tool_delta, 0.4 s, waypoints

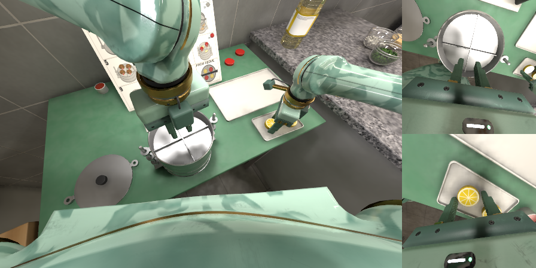R 267 417 260, 0 100 -1, 45 0 89, 55. L -45 263 149, 0 100 0, 88 0 47, 26. Base. Camera 436, 0 89 46, 100 0 0

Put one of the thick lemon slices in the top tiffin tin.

R500500500500500500494 L500500498501500500500
